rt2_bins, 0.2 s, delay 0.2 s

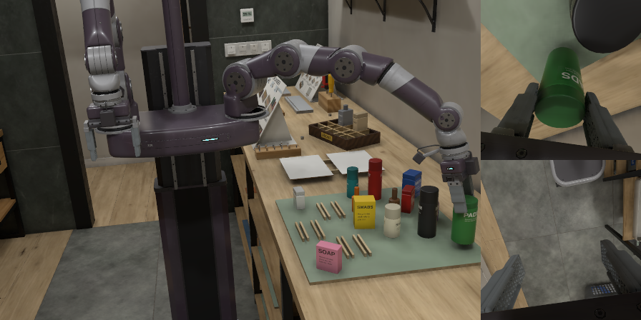R 308 -165 316, 0 0 -100, 0 100 0, 94. L 424 679 130, 17 17 -97, -70 71 0, 55. Base. Camera 1516 21 705, -94 9 -34, 12 99 -7

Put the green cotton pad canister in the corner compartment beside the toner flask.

0 128 128 128 128 128 128 0 101 133 149 128 128 128 122 128 128 128
